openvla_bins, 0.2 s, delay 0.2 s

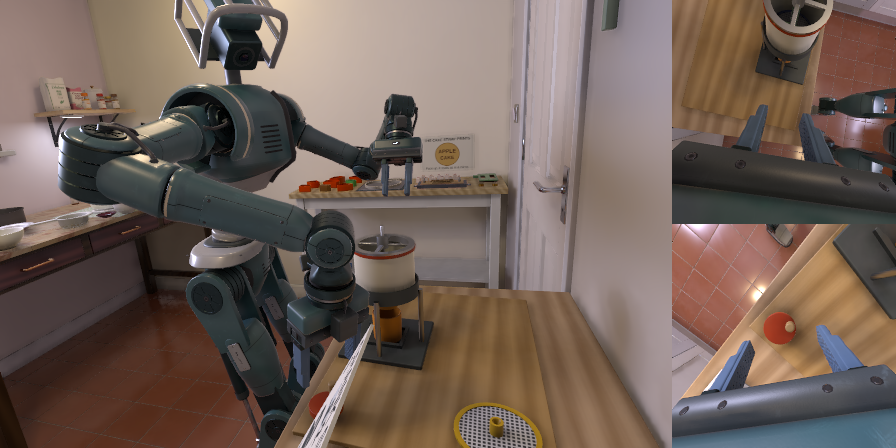R -12 210 584, -2 92 40, 79 -23 56, 78. L 140 -78 903, -7 98 -20, -94 0 34, 40. Base. Camera 454, -9 -96 -27

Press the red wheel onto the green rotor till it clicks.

127 131 128 128 122 127 181 130 127 134 128 128 128 93 128 128 128
